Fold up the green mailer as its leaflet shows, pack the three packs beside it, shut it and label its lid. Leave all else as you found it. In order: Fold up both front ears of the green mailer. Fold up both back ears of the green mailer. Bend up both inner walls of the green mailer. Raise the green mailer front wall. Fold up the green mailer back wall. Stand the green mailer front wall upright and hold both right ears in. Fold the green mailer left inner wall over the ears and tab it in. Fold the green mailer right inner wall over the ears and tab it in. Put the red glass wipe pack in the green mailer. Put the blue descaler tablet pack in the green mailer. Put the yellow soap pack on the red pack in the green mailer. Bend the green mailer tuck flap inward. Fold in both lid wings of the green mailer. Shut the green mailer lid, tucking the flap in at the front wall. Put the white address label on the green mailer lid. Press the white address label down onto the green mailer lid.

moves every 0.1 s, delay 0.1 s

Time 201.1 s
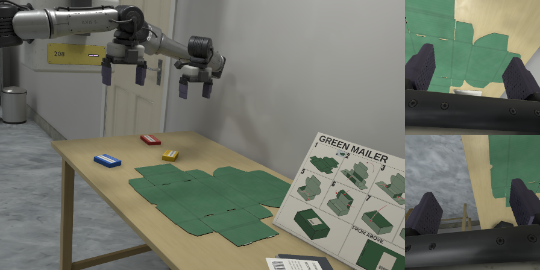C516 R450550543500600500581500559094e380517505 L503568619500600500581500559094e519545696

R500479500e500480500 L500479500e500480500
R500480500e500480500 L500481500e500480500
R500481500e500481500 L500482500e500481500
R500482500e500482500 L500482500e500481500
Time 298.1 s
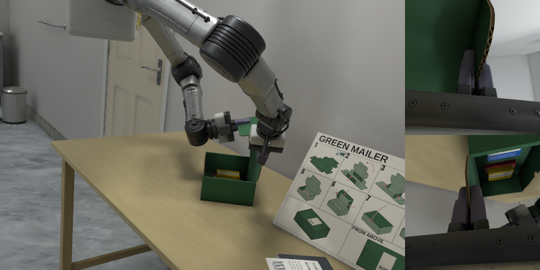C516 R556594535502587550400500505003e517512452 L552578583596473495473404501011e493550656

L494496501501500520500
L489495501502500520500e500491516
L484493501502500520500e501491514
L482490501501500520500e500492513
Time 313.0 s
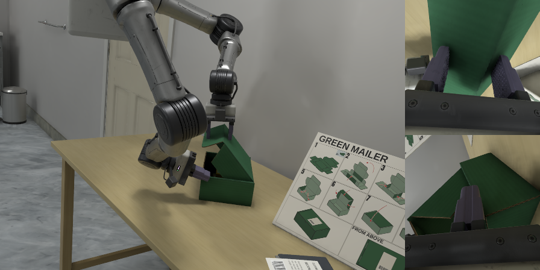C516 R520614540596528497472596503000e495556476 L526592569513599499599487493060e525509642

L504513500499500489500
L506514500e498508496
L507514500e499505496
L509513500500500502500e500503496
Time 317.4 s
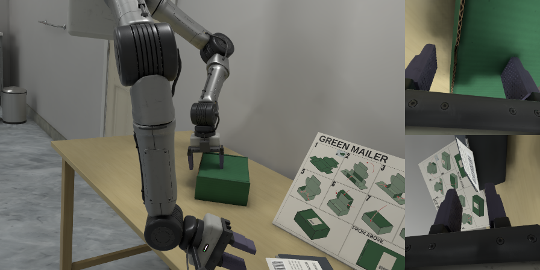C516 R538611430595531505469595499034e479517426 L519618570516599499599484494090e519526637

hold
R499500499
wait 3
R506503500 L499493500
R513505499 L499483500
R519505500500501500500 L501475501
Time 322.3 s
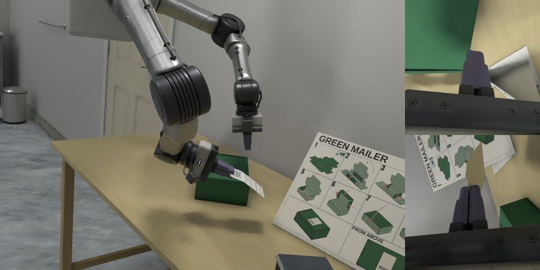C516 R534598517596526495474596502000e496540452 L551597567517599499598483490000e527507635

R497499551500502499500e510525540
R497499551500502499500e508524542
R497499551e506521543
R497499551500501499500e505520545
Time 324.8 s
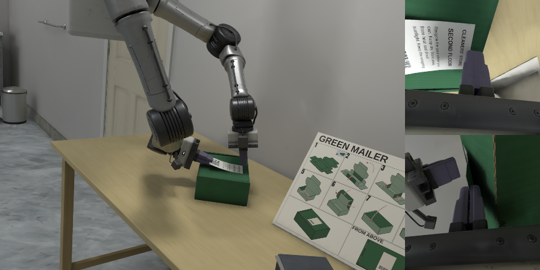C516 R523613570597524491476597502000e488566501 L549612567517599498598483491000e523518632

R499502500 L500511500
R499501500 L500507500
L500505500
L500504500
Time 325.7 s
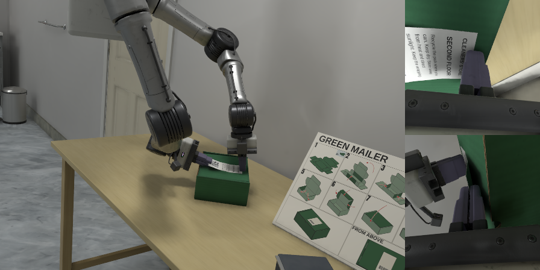C516 R523613570597524491476597502000e488566501 L549615567517599498598483491000e522521631

R499499500
R499499500
R497497500e503498500
R494496500
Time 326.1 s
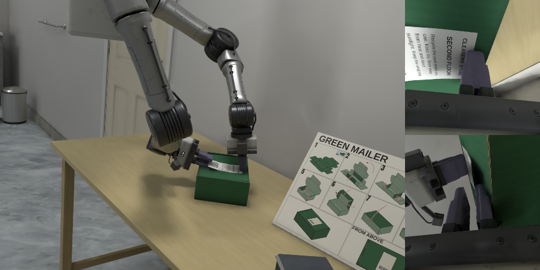C516 R523612570597524491476597502014e488565501 L549615567517599498598483491000e522521631

R491496501
R489498501
R483498502e488506499
R480499502e481509498
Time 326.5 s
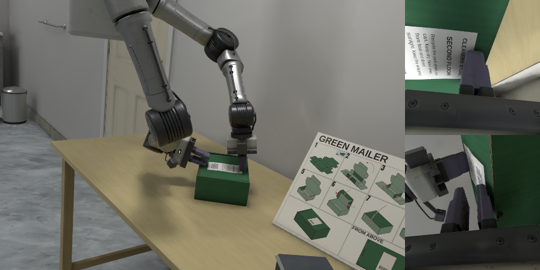C516 R518611570597524491476597502014e486567501 L549615567517599498598483491000e522521631

R480505501 Le501499497
R483511501
R489516501
R496518500
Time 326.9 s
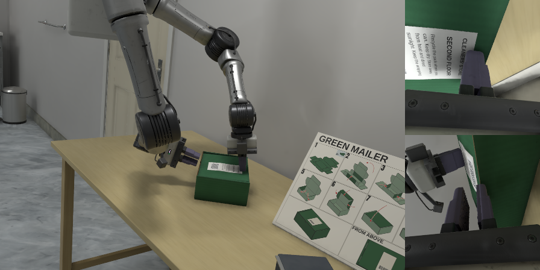C516 R510614571597524491476597502014e479569502 L549615567517599498598483491000e523520630

R503515500
R507511499 L499504500
R507506499 L495504500
R505502499 L489504501
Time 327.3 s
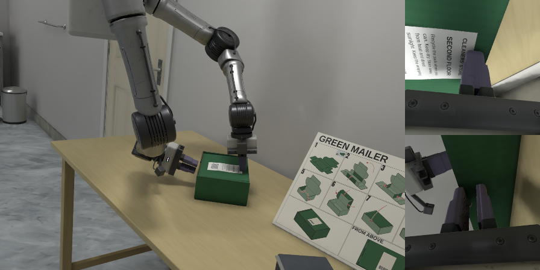C516 R512620571597524491476597502014e478570504 L549615567517599498598483491000e523520631

R502501500 L481505502500501500500
L477505503
L476505503
L476505503
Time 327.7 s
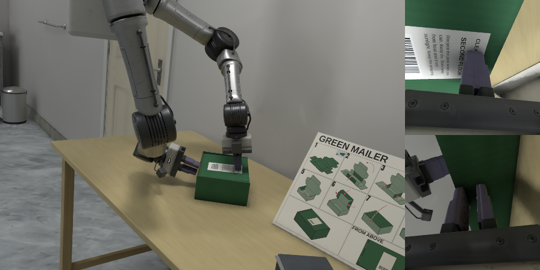C516 R512620571597524491476597502015e478570504 L543615568519598498598481490000e522520633

L475505503
L475505503
L475505503
L475505503
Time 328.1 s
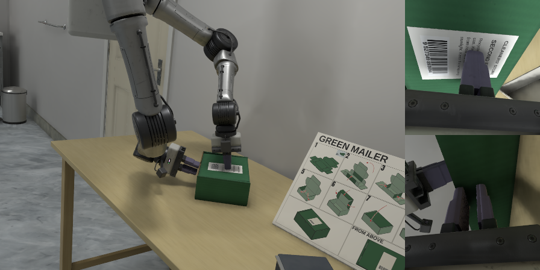C516 R512620571597524491476597502015e478570504 L536615569519598498598481490000e522522635

L475505503e498504502
L476505503
L479505502
L483505502
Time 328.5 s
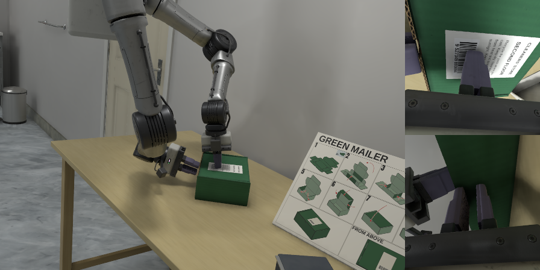C516 R512620571597524491476597502014e478570504 L527616569519598498598481490000e521523637

L488505501
hold
hold
L493495501
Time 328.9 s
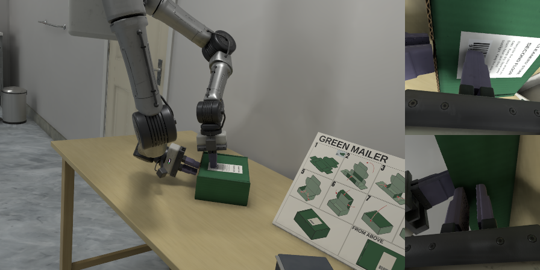C516 R512620571597524491476597502014e478570504 L525616570519598498598481490000e521523637

R500500499500500500540 L494484502
R492497497500500501540 L502474509
R484492493500500500540 L506472519500499500540
R481488483500500500540e488501477 L505477527500500500540e504477526
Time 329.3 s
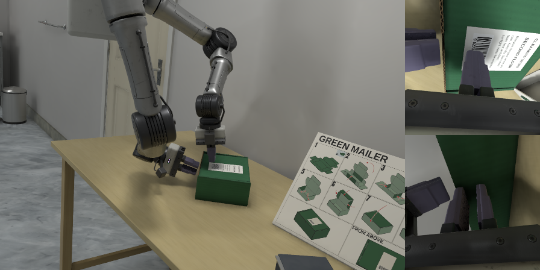C516 R510619570597524491476597502023e477570502 L524608572518598498598482490000e522517644

R484483474500500500533e481501465 L505484532500500501540
R489480468e482498460 L507486534500500501540
R492479467e483496459 L508486535500500500540
R494478467e484494460 L508486536501500500540
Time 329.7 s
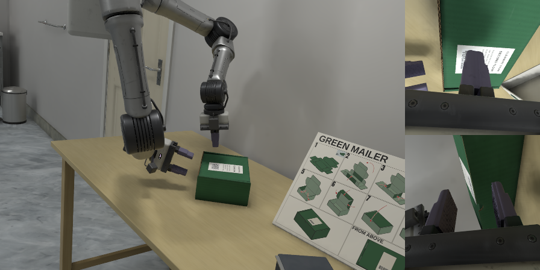C516 R504611558597525491476597502059e470569485 L526600587517598498598483490000e521508657

R494478466 L506488534501500500540
R494479466 L505490527500500500540e489491529
R495480468e486488465 L504493519500500500539e487500525
R495483474e484490472 L502497511e491503514
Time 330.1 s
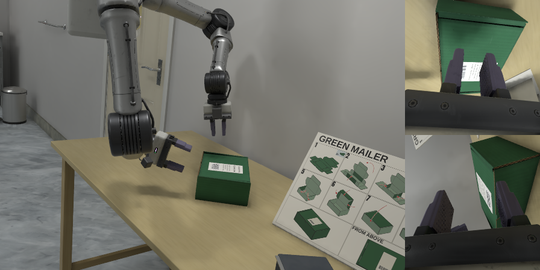C516 R502602544597525491476597502060e466565469 L529595600517598498598483491034e516504670

R495488481
R499494490
hold
hold
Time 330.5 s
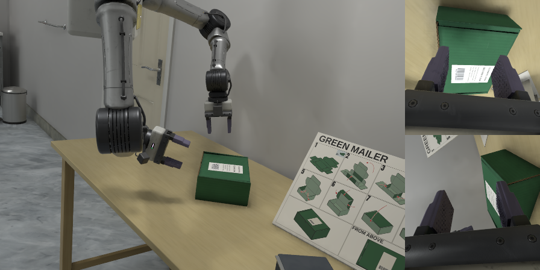C516 R501598537597524491476597502060e464562463 L529595602517598498598483490060e516504671

hold
R500500500
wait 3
R501500500
hold
hold
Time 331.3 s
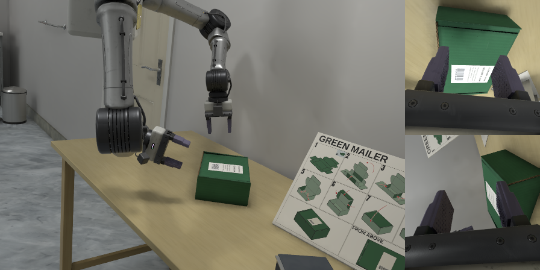C516 R501598537597524491476597502060e464562463 L529595602517598498598483490060e516504671

hold
hold
hold
hold
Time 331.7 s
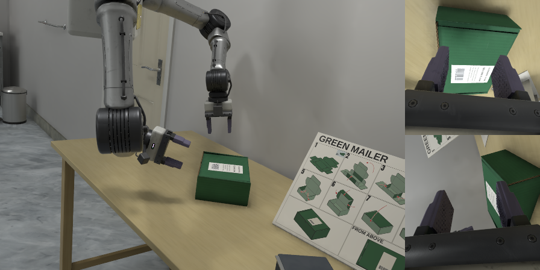C516 R501598537597524491476597502060e464562463 L529595602517598498598483490060e516504671

hold
hold
hold
hold
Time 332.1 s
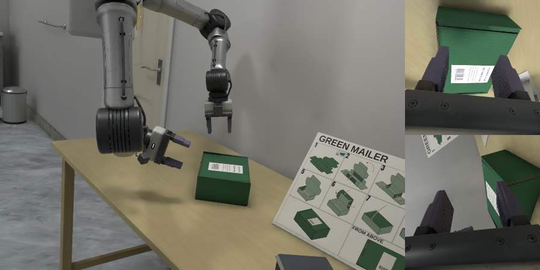C516 R501598537597524491476597502060e464562463 L529595602517598498598483490060e516504671

done
